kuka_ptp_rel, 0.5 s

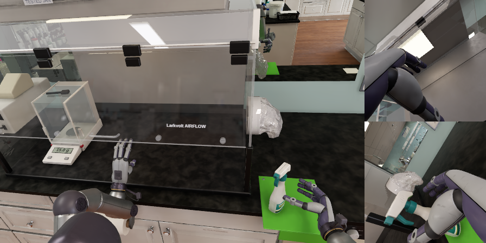R joints 40 10 128 -66 -57 116, 508 -430 168, 64 77 0, 76 -63 -17, 95, tips 16 -5 137, 28 107 138, 5 108 138, -17 108 134. L joints -1 47 108 -13 -99 -18, 701 233 163, 100 -4 1, 1 0 -100, 106, tips 17 12 136, 28 -115 137, 6 -116 138, -18 -116 134. Camera -121 -176 896, 81 16 -56, 13 -99 -9

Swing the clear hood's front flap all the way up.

R: PTP_REL {A1 0.17, A2 -0.12, A3 0.12, A4 -0.13, A5 -0.17, A6 0.04}
R: GRIP(95.6)
L: PTP_REL {A1 -2.86, A2 -10.51, A3 7.48, A4 2.42, A5 3.17, A6 -0.69}
